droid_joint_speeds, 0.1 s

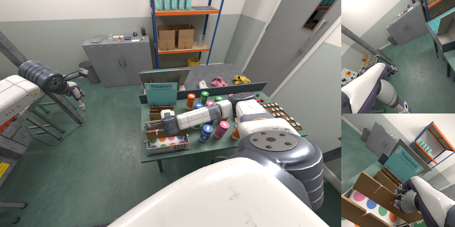R joints 51 53 -85 123 6 -90 99, 492 -239 162, 19 -12 -97, 90 -38 22, 0, tips 15 39 124, 24 53 125, 6 53 125, -10 43 56, -22 42 51. L joints 87 28 -83 81 -124 74 -124, 692 108 350, 0 0 -100, -100 0 0, 96, tips 15 12 123, 21 -106 124, 4 -106 125, -13 -107 122, -28 -104 102. Torso joints 828. Base. Camera 115 -41 736, 55 -35 -76, -53 -85 0

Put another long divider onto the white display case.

[-0.04, -0.02, -0.02, -0.07, -0.05, 0.05, 0.02, 1.00, 0.000, 0.000, 0.000, 0.000, 0.000, 0.000, 0.000, 0.000, 0.000, 0.000, 0.000, 0.000, 0.000, 0.000, 0.000, 0.00, 0.00, 0.00, -0.01, 0.00, -0.01, -0.01, 0.00, 0.000, 0.000, 0.000, 0.000, 0.000, 0.000, 0.000, 0.000, 0.000, 0.000, 0.000, 0.000, 0.000, 0.000, 0.000, 0.000, 0.000, 0.000, 0.00]
